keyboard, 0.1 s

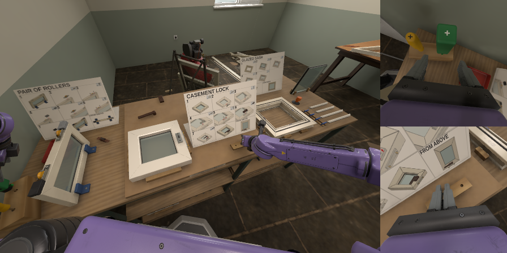R 299 561 402, 7 71 70, 99 0 -10, 8. L -677 442 179, -47 83 -29, -52 1 85, 74. Base. Head 8 49. Camera 1497, 0 76 65, 100 0 0

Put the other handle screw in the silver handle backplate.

R> a15 r10 q1 x8
